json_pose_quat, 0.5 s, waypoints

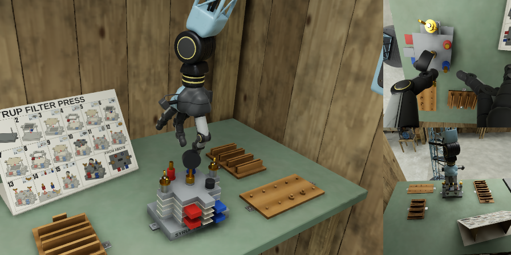R 616 392 1058, 0 0 -100, 91 41 0, 42, tips 0 -33 175, 30 125 157, 0 32 178, -30 123 159. Base. Camera -208 553 1481, 90 -18 -40, -17 -98 6
{"arm": {"position": [0.616, 0.392, 1.058], "rotation": [0.002, -0.544, -0.839, 0.001], "gripper": 0.042, "thumb": [0.000, -0.033, 0.175], "index": [0.030, 0.125, 0.157], "middle": [0.000, 0.032, 0.178], "ring": [-0.030, 0.123, 0.159]}, "base": [0.000, 0.000, 0.000]}

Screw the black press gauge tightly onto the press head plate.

{"arm": {"position": [0.567, 0.398, 1.057], "rotation": [0.001, -0.543, -0.840, 0.000], "gripper": 0.046, "thumb": [0.000, -0.037, 0.177], "middle": [0.000, 0.033, 0.178], "ring": [-0.030, 0.126, 0.156]}}
